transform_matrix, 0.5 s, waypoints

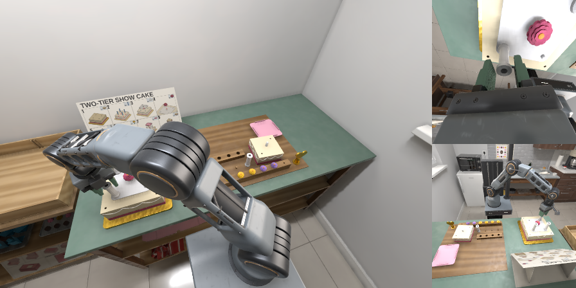R 387 406 169, 1 0 -100, 38 -93 1, 38. Base. Camera 14 141 682, 63 -21 -75, -32 -95 0
matrix: 0.925 0.380 0.012 0.387 0.380 -0.925 -0.003 0.406 0.010 0.008 -1.000 0.169; gripper: 0.038
base: 0.000 0.000 0.000

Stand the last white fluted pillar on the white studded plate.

matrix: 0.935 0.355 0.013 0.387 0.355 -0.935 -0.003 0.403 0.011 0.008 -1.000 0.193; gripper: 0.043
